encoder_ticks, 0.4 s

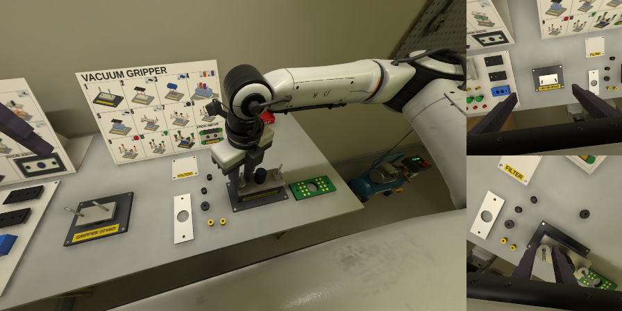R joints 92 32 -88 121 -87 92 66, 347 -93 909, 0 -1 -100, 39 -92 1, 35. L joints 126 63 -99 103 112 -109 43, 401 331 1083, 0 0 -100, 0 -100 0, 128. Torso joints 324. Base. Head -14 51. Camera 144 -19 1287, 61 -15 -78, -24 -97 0
3093,2415,1046,3426,1058,3097,2797,35,3484,2763,919,3222,3319,813,2532,128,324,0,0,2048,1887,2628

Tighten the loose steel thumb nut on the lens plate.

3100,2417,1046,3430,1062,3094,2210,35,3488,2759,921,3216,3323,808,2531,128,320,0,0,2048,1887,2626
